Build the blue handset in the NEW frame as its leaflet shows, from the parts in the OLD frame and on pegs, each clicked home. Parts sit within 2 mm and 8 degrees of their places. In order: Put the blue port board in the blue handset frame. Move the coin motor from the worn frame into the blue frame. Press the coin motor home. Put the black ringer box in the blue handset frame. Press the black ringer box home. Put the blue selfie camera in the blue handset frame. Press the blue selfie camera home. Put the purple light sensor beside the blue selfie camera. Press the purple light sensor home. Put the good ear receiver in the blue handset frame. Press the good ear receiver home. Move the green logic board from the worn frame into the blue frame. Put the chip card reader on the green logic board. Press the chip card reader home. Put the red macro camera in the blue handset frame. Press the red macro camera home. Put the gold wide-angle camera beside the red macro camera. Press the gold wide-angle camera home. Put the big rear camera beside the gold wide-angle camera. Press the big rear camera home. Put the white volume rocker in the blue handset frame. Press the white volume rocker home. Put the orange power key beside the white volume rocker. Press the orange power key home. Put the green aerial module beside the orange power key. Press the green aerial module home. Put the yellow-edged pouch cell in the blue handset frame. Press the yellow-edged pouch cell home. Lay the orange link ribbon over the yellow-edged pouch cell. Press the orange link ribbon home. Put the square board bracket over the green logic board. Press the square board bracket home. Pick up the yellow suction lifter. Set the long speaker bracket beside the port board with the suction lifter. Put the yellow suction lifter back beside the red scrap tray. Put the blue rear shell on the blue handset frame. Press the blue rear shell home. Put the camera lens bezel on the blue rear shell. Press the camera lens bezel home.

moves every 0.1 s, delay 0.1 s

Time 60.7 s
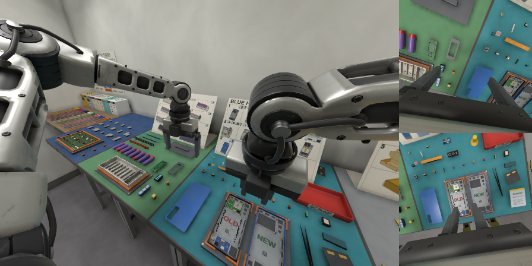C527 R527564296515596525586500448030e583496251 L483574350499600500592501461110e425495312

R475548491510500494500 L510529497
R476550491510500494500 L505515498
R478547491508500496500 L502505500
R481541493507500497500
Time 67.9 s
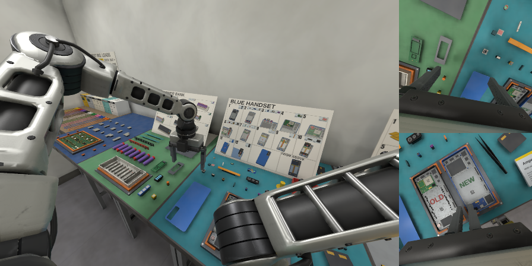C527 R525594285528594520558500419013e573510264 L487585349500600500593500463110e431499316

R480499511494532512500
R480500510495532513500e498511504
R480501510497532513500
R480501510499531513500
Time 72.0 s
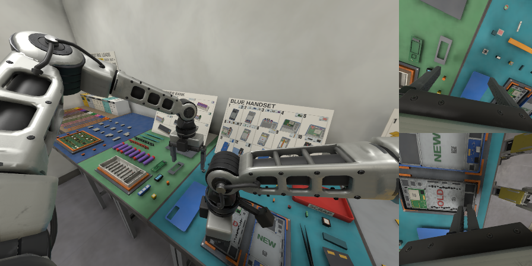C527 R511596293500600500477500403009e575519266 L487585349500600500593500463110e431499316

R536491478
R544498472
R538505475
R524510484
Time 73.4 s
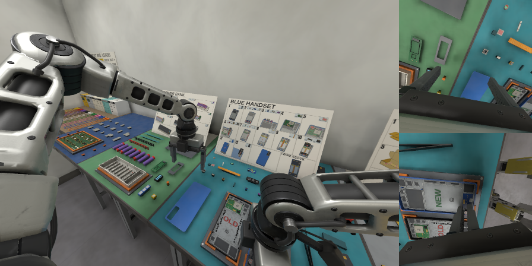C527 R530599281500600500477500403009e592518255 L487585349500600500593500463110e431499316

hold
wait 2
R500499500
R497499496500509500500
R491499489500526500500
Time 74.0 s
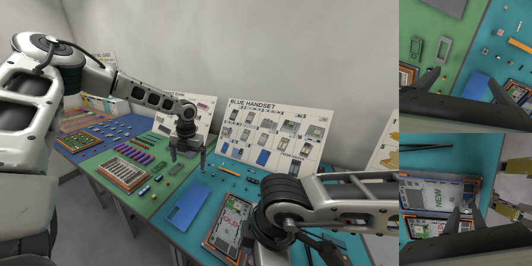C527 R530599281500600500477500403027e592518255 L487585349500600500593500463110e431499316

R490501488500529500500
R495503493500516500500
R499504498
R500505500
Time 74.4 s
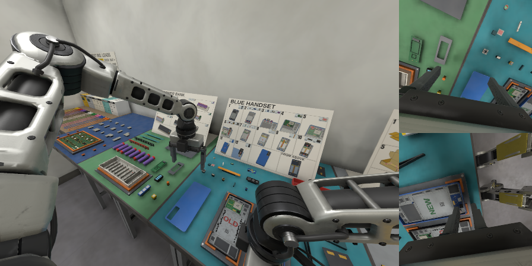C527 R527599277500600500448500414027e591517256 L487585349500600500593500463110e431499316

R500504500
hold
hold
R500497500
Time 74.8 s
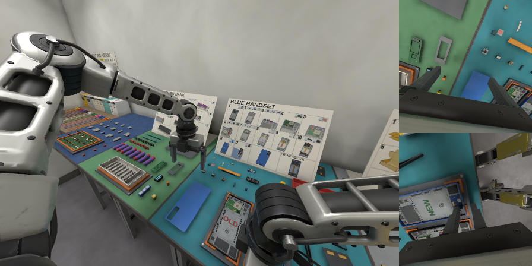C527 R527600277500600501448501414027e591518257 L487585349500600500593500463110e431499317

R502492501
R510488505
R521488509
R537490516
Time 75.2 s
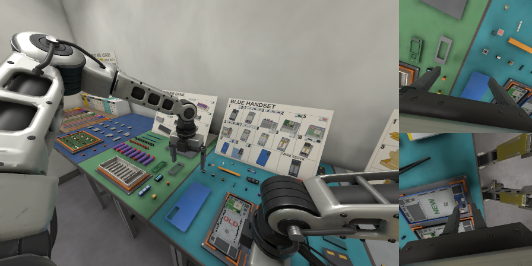C527 R531596279500600501448500414027e594516253 L487585349500600500593500463110e431499316

R549493522e526499474
R556496524e524501474
R557498525
R556499524
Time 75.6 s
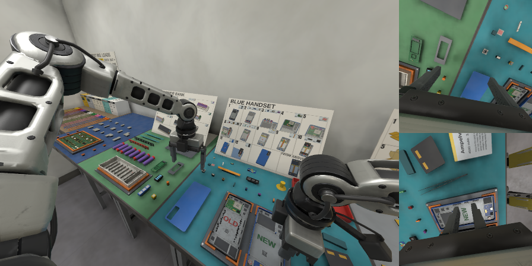C527 R554593289500600500448500414027e605517242 L487585349500600500593500463110e431499316

R556500524
R556501524
R555502524
R550502522500499499500
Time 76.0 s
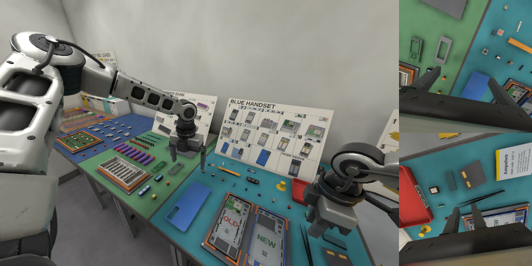C527 R577594299499600500448500414027e610521237 L487585349500600500593500463110e431499316

R542504518
R527506512
R514507507
R505505503
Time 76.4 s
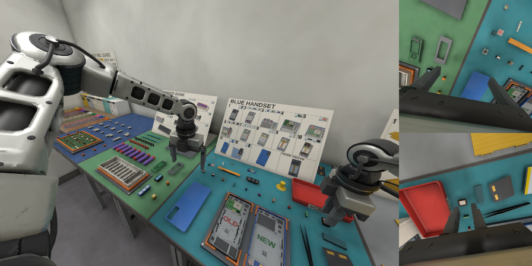C527 R590596304500600500449500414027e610523237 L487585349500600500593500463110e431499316

hold
hold
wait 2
R501507500500501500505
R503513500
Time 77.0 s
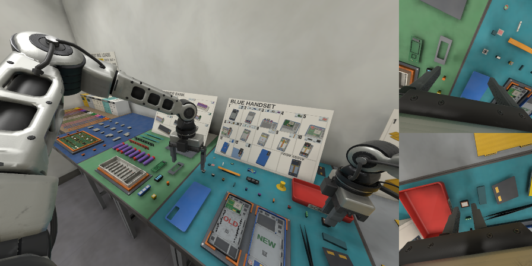C527 R591597305500600500449500414027e610524237 L487585349500600500593500463110e431499316

R502513499500501500500
R500507500
R500503500
hold
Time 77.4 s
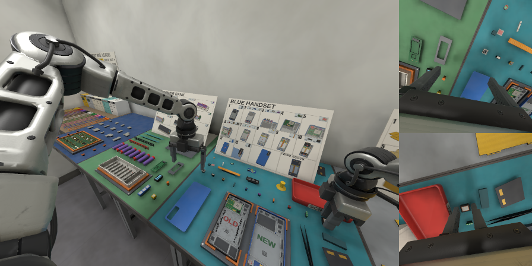C527 R591601304500600500448500415032e610526238 L487585349500600500593500463110e431499316

hold
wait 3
R500500500500500500484
hold
hold
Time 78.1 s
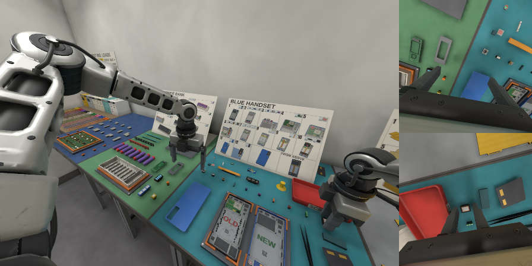C527 R591601304500600500448500415021e610526237 L487585349500600500593500463110e431499316

hold
R500496500e499495500
R500488500500500500494e499491499
R494484497
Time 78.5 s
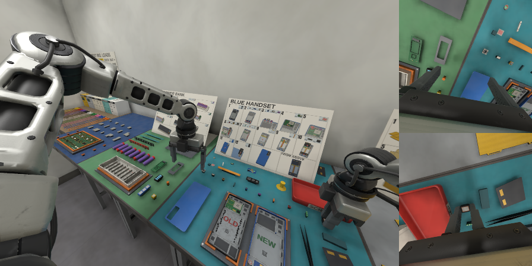C527 R591600304500600500448500415021e610524237 L487585349500600500593500463110e431499316

R486486491
R473490484
R459492477
R450494472
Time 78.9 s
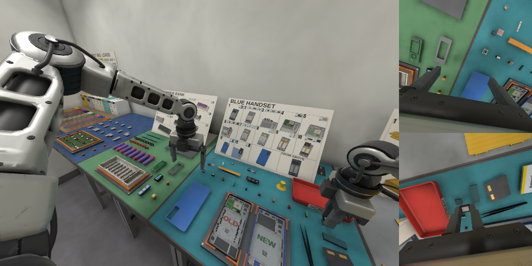C527 R583594299501600500448501415021e610520235 L487585349500600500593500463110e431499316

R447497470
R447499469e493489507
R447501469e490490512
R448502470e487492516
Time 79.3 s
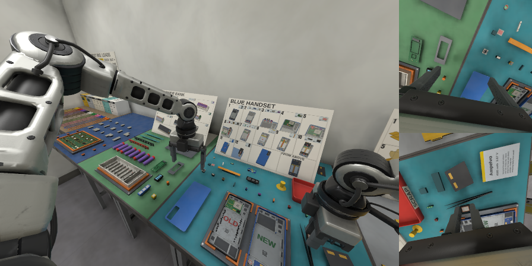C527 R564593288501600501448501415021e609517236 L487585349500600500593500463110e431499316

R451504472e484495520
R459505477
R472507483
R484509490
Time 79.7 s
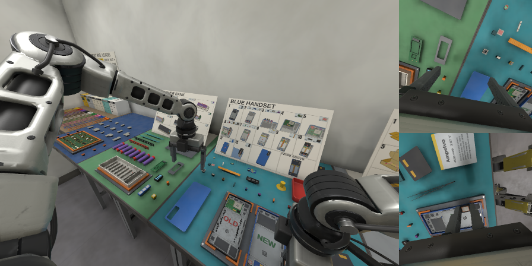C527 R542595276501600500448501414021e601515246 L487585349500600500593500463110e431499316

R494509496
R499507500
R500504501
R500502500
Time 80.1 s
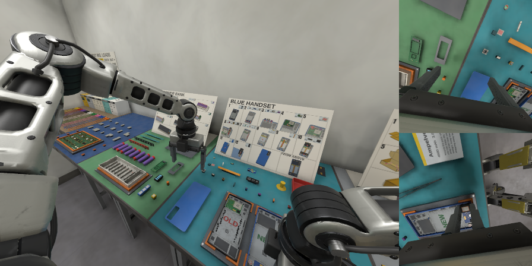C527 R539598274500600500448500415021e600516247 L487585349500600500593500463110e431499316

R500501500
hold
hold
R500500500500499500510
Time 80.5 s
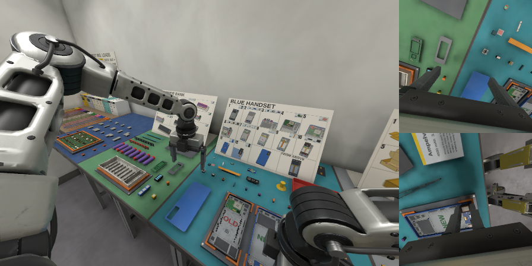C527 R539599275500600500448500415021e600517247 L487585349500600500593500463110e431499316

R500500500500499500506
hold
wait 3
R502499504
R505499512
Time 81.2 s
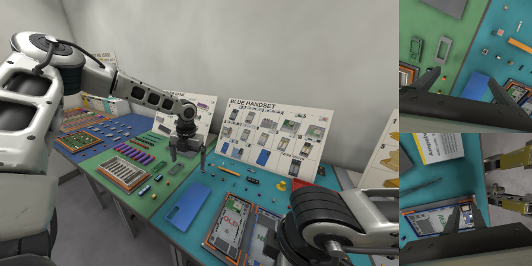C527 R539599275500600500449500414027e600517247 L487585349500600500593500463110e431499316

R505500514
R503502509
R501504502
R500505500
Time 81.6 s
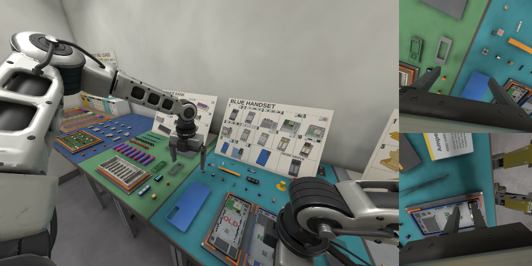C527 R541599279500600500449500414027e600518248 L487585349500600500593500463110e431499316

R500505500
hold
hold
R500498500
R500493501
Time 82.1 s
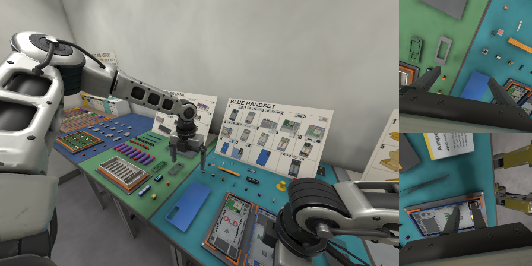C527 R541599279500600500449500414027e600518248 L487585349500600500593500463110e431499316

R500488511500501500500
R500488523500502500500
R501490541500502500500
R501493554500503500500e482502518
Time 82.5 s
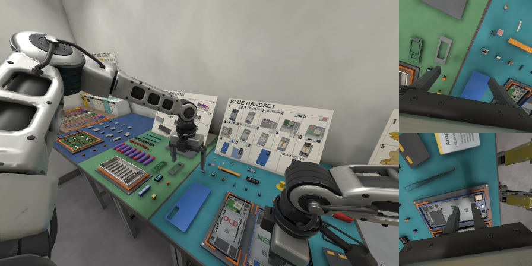C527 R541594289500600500447500415027e598517250 L487585349500600500593500463110e431499316

R501496560500503500500
R501498561501503500500
R501500561501503500500
R502501561501503500500
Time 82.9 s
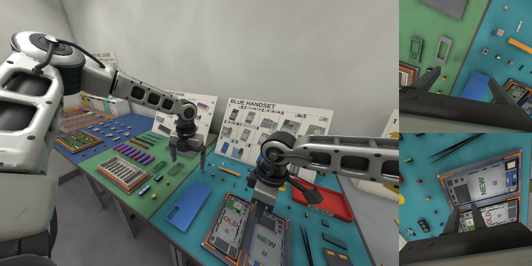C527 R542593311500600500444500417027e590520258 L487585349500600500593500463110e431499316

R501502555501503500500
R501504545
R501507530501501500500
R501508516
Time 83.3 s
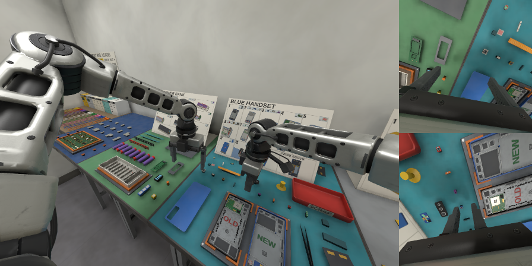C527 R542595333499600499441499419027e572529268 L487585349500600500593500463110e431499316

R500505506501501499500
hold
hold
hold
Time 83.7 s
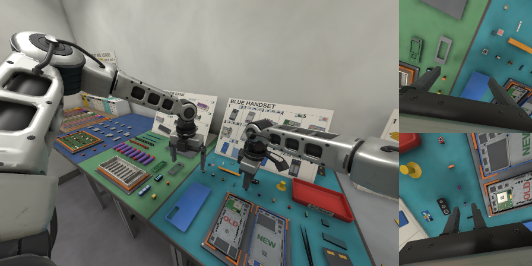C527 R542596334500600500440500420027e571530269 L487585349500600500593500463110e431499316

hold
R500507500500493500491
R500513500500488500500
R500513499500491500500
R500508500
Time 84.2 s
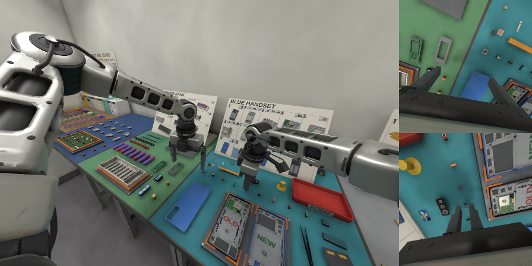C527 R542600334500600500449500414018e571532269 L487585349500600500593500463110e431499316

R500504500
hold
hold
R500500500500500500482
hold
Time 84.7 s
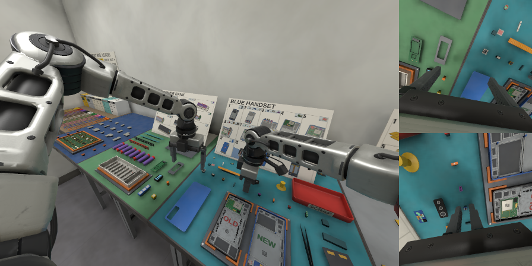C527 R542601334500600500450500414018e571532269 L487585349500600500593500463110e431499316

hold
hold
R500498500
R500492500
R501485497
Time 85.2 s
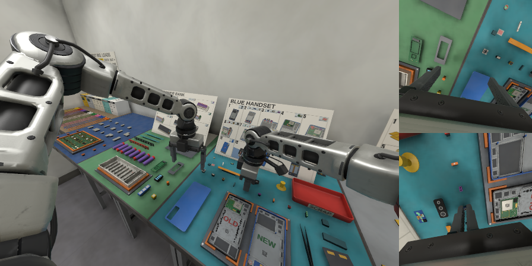C527 R542601334500600500450500414007e571532269 L487585349500600500593500463110e431499316

R504484481
R507485463
R509491454499501501500
R509502453e536486477
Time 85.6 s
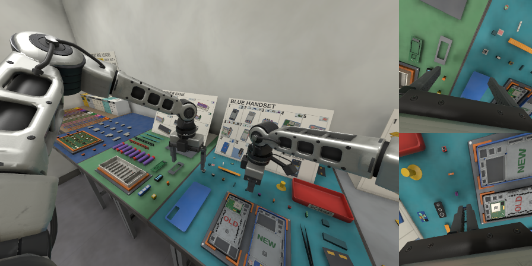C527 R544594324500600501450501414007e584524263 L487585349500600500593500463110e431499316

R508511462499501500500
R504511480
R501508494
R500506499
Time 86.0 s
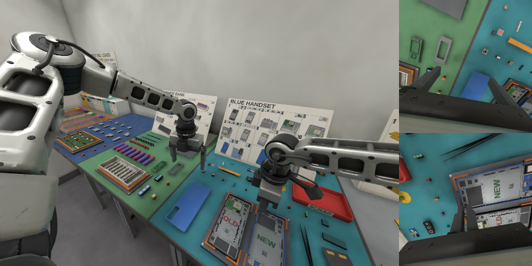C527 R547597312500600500449500414007e591523258 L487585349500600500593500463110e431499316

R500504500
hold
hold
hold
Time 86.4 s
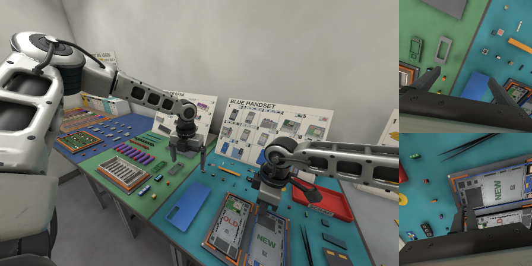C527 R547599312500600500449500414007e591523258 L487585349500600500593500463110e431499316

R500500500500500500510
R500500500500500500508
hold
hold
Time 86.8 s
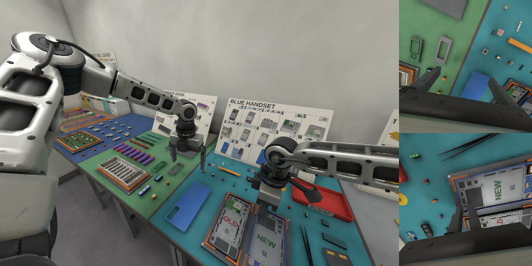C527 R547599312500600500449500414015e591523258 L487585349500600500593500463110e431499316

R500499500
hold
R502499502
R508499505
R510500506
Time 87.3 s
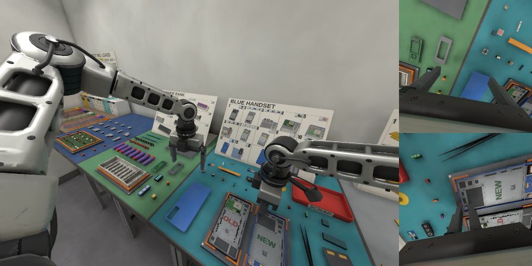C527 R547598312500600500449500414015e591523258 L487585349500600500593500463110e431499316

R506502503
R501504501
R500505500
R500505500
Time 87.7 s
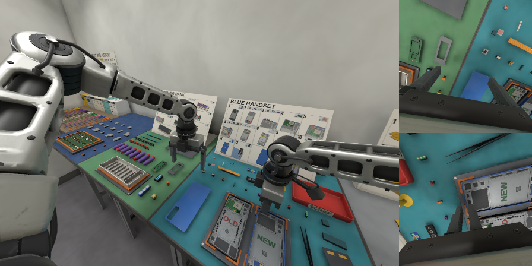C527 R549599314500600500449500414015e591524258 L487585349500600500593500463110e431499316

hold
hold
R500498500
R500493500500499500500
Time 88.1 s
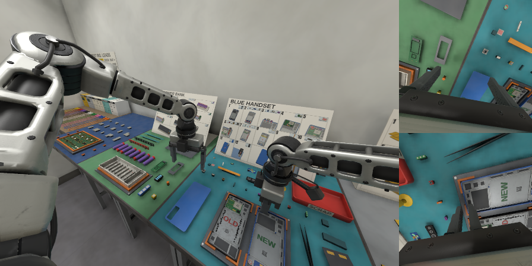C527 R549599314500600500449500414015e591525258 L487585349500600500593500463110e431499316

R501489502500494500500
R501488504500488500500
R501490507500478500500
R501493509500470500500
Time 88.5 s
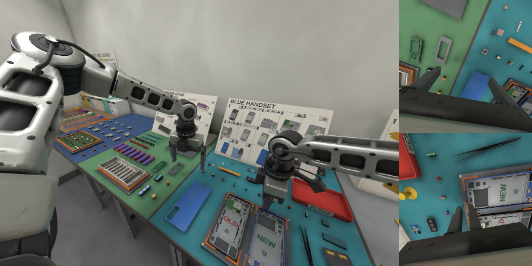C527 R550594315500600500465500406015e591523258 L487585349500600500593500463110e431499316

R501496510500467500500
R501498510500466500500
R501499510500466500500
R501500510500466500500
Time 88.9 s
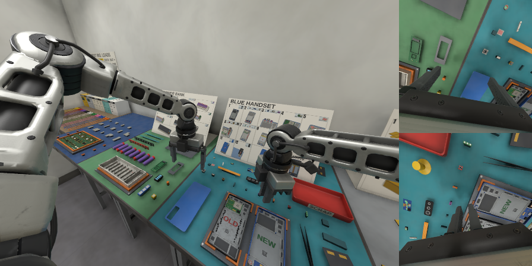C527 R550593319500600500514500401015e589525260 L487585349500600500593500463110e431499316

R501500510500466500500
R501500510501466500500
R502500510501466500500
R502501510500466500500
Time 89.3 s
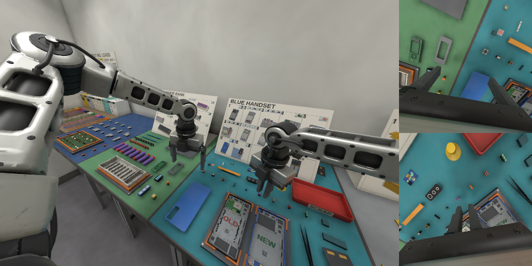C527 R551593324500600500559500420015e587528261 L487585349500600500593500463110e431499316

R501503509500470500500
R500504508500475500500
R501506505500483500500
R500508503500491500500
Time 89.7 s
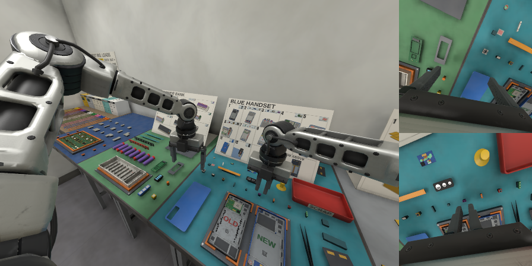C527 R551595327500600500584500446015e584530263 L487585349500600500593500463110e431499316

hold
R500502500
hold
hold
hold
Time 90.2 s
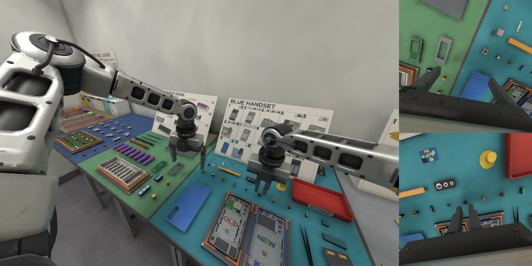C527 R551596327500600500586500449015e584531263 L487585349500600500593500463110e431499316

R501507500500501500505
R501513499500502500500
R501513499
R500508500
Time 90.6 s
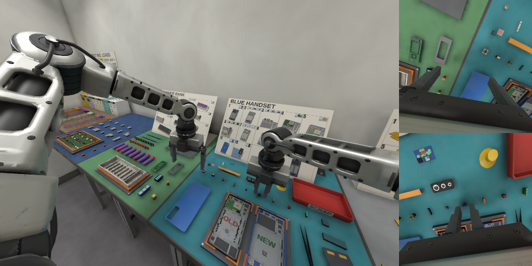C527 R552600327500600500585500447020e584532263 L487585349500600500593500463110e431499316

R500504500
hold
hold
hold
R500500500500500500480
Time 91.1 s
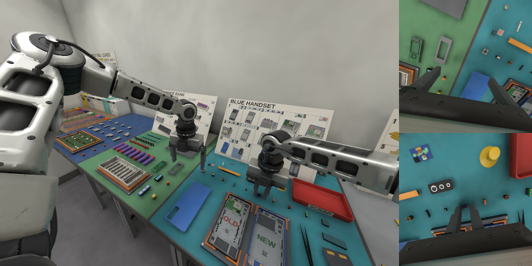C527 R552601327500600500585500447020e584534264 L487585349500600500593500463110e431499316

hold
hold
hold
R500496500
R500488500e500489499
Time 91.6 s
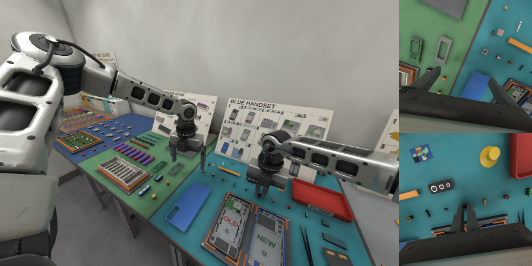C527 R552601327500600500585500447009e584533263 L487585349500600500593500463110e431499316

R501482488e510482493
R502481466e527481481
R504489453500499500500
R504502453
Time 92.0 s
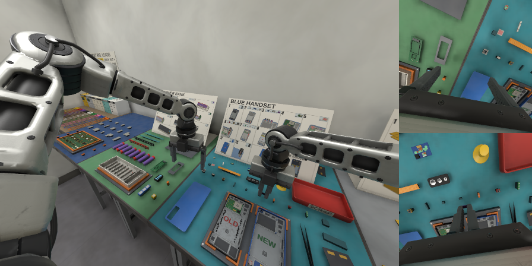C527 R552594318500600501585500447009e593526257 L487585349500600500593500463110e431499316

R502511466499499500500
R501511484
R500508496
R500505500
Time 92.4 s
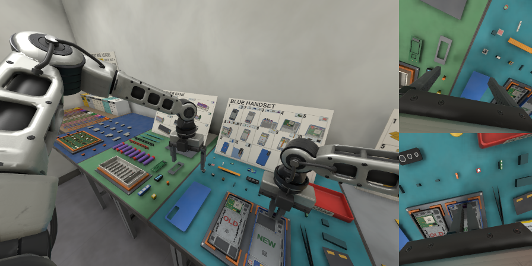C527 R553598306500600500586500448009e598527252 L487585349500600500593500463110e431499316

R500503500
hold
hold
hold
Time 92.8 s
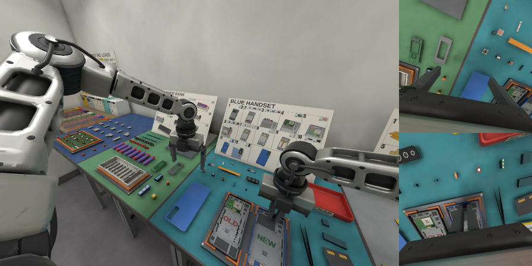C527 R553599306500600500586500448009e598527252 L487585349500600500593500463110e431499316

R500500500500500500510
R500500500500500500506
hold
hold
hold
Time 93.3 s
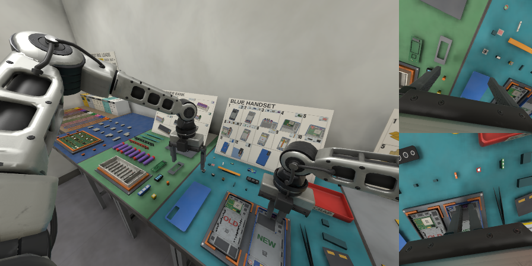C527 R553599306500600500586500448015e598527252 L487585349500600500593500463110e431499316

R500499500
R502499499
R506499496
R507501495
R504502497
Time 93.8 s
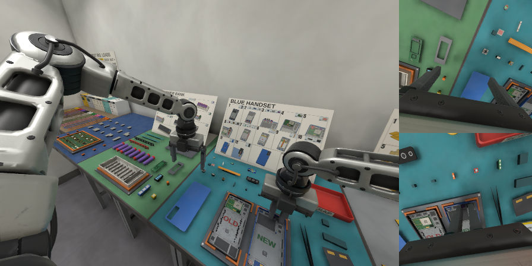C527 R555598305500600500586500448015e599527251 L487585349500600500593500463110e431499316

R501504500
R500505501
R500504500
hold
